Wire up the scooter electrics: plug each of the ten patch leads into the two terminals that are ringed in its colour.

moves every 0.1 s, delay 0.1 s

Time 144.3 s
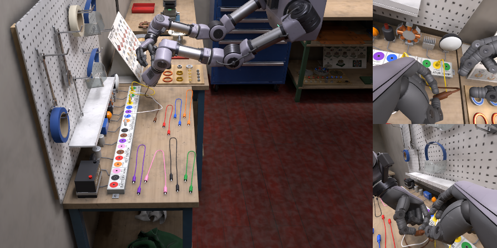C534 R449706686526571435420479445022t515528625i522565626m505566625r489540566l473538559e535684738 L454721675519563575584450520002t515469609i521448610m505456563r488457556l472460551e548682653

R503506499496500498500
R505512498492501497500
R508517497490501496500
R508517496489501496500
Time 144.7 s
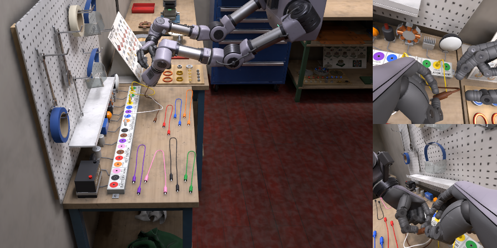C534 R450708685528565430419477447022t515528625i522565626m505566625r489540566l473538559e536685739 L454721675519563575584450520002t515469609i521448610m505456563r488457556l472460551e548682652

R507515494492501497500
R506512492496501498500
R505509490
R504508491t500503500i500497500m500498500
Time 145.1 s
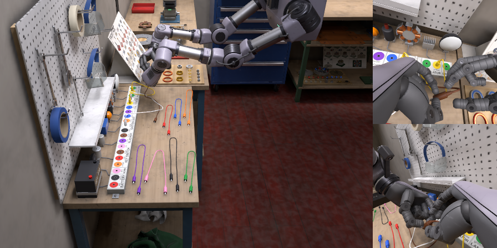C534 R453714682529557424417475450022t515528625i522565626m505566625r489540566l473538559e538688740 L454721675519563575584450520002t515469609i521448610m505456563r488457556l472460551e548682652

R502506494t500506500i499494500m500495500
R502504496m500495500
Rt500506500i499494500m500495500
Rt500505500i499494500m500495500
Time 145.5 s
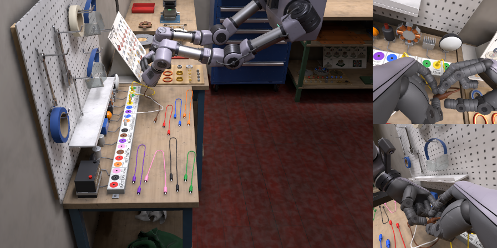C534 R454716679529557423417475450011t515534625i522559626m505560625r489540566l473538559e539689738 L454721675519563575584450520002t515469609i521448610m505456563r488457556l472460551e548682652

Rt500505499i499494499m500495500
Rt500501499i500496499m500495500
Rt500505498i500496498m500499499
Rt501513496i499493498m500496498r500500498l500500499
